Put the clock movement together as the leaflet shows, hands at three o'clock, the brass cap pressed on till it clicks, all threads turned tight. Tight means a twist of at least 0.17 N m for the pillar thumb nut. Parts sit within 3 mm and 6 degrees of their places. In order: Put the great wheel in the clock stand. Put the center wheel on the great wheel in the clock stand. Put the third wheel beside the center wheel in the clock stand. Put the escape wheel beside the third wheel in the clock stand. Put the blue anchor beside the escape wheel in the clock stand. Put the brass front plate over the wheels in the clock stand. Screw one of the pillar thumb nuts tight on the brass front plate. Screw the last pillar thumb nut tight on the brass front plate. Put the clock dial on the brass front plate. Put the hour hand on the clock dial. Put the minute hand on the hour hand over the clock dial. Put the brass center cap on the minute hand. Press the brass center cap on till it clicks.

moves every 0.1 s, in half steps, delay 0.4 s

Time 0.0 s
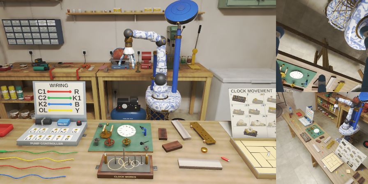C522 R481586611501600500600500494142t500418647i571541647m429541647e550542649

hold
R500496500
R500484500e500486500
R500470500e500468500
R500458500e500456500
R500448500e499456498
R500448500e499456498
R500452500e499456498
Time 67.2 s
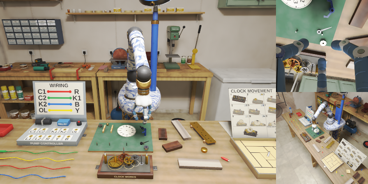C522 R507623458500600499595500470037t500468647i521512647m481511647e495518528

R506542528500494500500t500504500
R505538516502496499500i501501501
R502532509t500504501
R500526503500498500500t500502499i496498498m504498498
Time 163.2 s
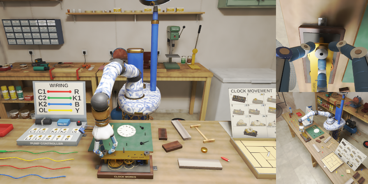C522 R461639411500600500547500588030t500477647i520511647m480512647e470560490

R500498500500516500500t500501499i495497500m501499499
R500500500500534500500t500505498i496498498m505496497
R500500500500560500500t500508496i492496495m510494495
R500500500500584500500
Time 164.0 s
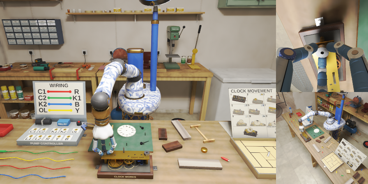C522 R461638411500600500574500568020t500483647i516509647m484510647e472560490

R500498500499614498500
R500498500499614498500
R500498500500614500500
R500498500500614500500
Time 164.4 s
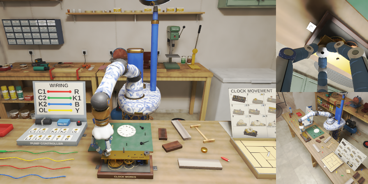C522 R461638411500600501600500496020t500483647i517508646m485510647e474560489

R500498500500612500500
R500498500500612500500e522502496
R499500498500614500500
R500498500499614498500
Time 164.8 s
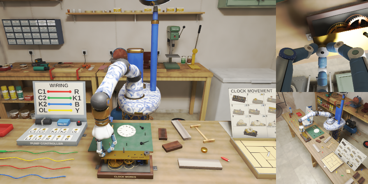C522 R461638411500600500557500418019t500483647i516508646m485510647e478560489

R500498500499614498500
R500498500500614500500
R500498500500612500500
R500500500500612500500
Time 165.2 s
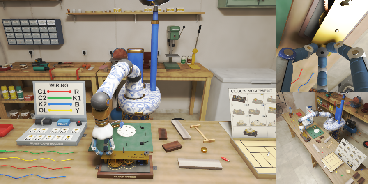C522 R461639411500600501489501401019t500483647i516508646m485509647e481560488

R500500500500614500500
R500498500500614500500
R501498502500614500500
R501500502498614501500
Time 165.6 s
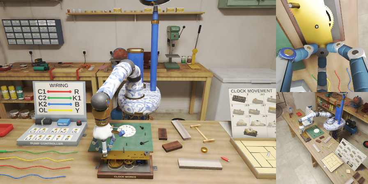C522 R461639411501600500419501441019t500483647i516508646m485509647e484560488

R501500502498614501500
R501498502500614500500
R501500502500612500500i487497495m509491495
R501500502500610500500
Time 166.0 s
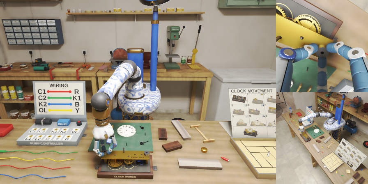C522 R461639411500600500402500519019t500483647i516509646m485509647e486561487

R501498502500596500500
R501500502500578500500
R503500500500544500500
R503500500500516500500
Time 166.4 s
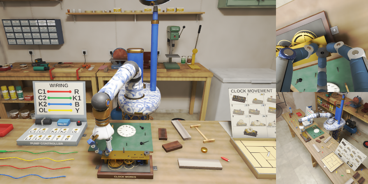C522 R461639411500600500455500589019t500483647i516509646m485509646e490563486

hold
hold
Rt500507497i491497496m508494496
R504500502500496500500t500502499i497499499m503498499
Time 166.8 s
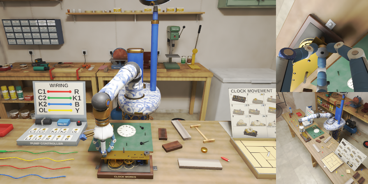C522 R461639411499600500491500600019t500483647i516509646m484509647e491564486

R504500502500486500500t500499500i501500500m499500500
R503500500500472500500t500499500i501501500m499501500
R501500502502448499500t500499500i501501500m498501500
R501500502502424499500t500498500i501501500m498501500
R498500501500404500500t500496500i502502500m497502500e494496502
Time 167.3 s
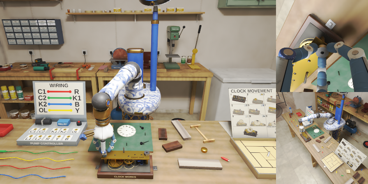C522 R461639411499600500489500599021t500482647i517509647m484509647e491563486

R498498501500390500500i503502499
R500498500500386500500i501501500
R497498500500386500500
R497500500500386500500i500499500
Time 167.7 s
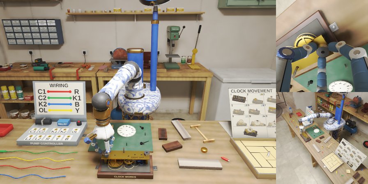C522 R461639411500600500441500581026t500479647i519511647m482510647e490562486

R500500500500386500500
R500500500500384500500
R498498501500384500500
R497498500500386500500
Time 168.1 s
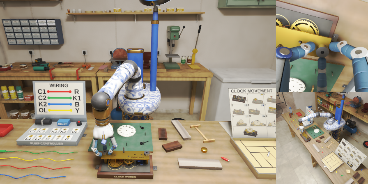C522 R461639411500600500402500521030t500477647i520512647m480511647e488561487

R500498500500386500500
R500500500500384500500
R500500500500384500500
R499500498501386502500
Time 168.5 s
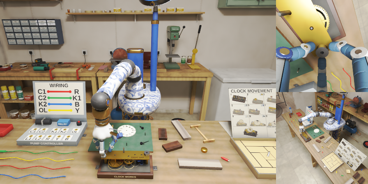C522 R461638411500600500425500433030t500477647i520511647m480512647e483560488

R500500500501386502500
R500500500500386500500
R500498500500386500500
R500500500500386500500
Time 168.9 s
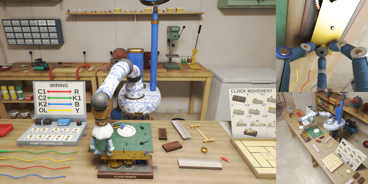C522 R461638411501600500490500401030t500477647i520511647m480512647e481560488

R500500500500386500500
R500500500500386500500
R500500500501384502500
R501500502501386502500
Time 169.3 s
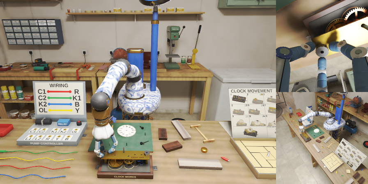C522 R461638411500600500574500433030t500477647i520511647m480512647e477560489

R501500502500386500500
R500498500500384500500
R500498500500388500500
R500500500500404500500
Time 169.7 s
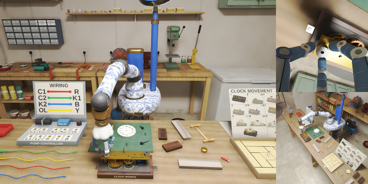C522 R461639411500600501600500499030t500477647i520511647m480512647e475561489

R500500503500422500500
R498500501500456500500
R500498500500484500500
hold
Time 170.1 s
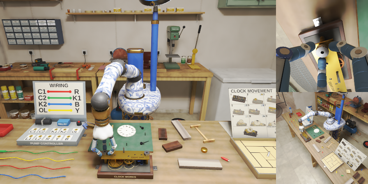C522 R461639411500600501564500577030t500477647i520511647m480512647e471561490

hold
Rt500506500i495498500m505497500
hold
Rt500506500i495498500m505497500
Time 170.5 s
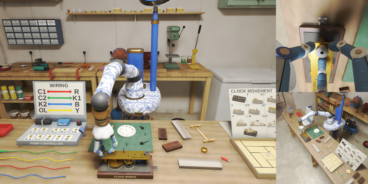C522 R461638411500600501547500588030t500477647i520511647m480512647e471561490

Rt500502500i495497500
Rt500504498i498498499m504498498
Rt500507497i494496497m508495496
Rt500510495i491494494m511493494
Rt500508497i492495496m509495496
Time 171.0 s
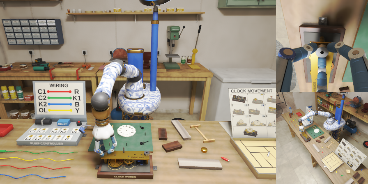C522 R461638411500600500548500588022t500482648i516510647m483510648e471561490

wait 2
R500500500500508500500
R500500500500524500500
R501500502500548500500
R500500500500572500500
R500500500500592500500
R500500500499606498500i491497496m508493496
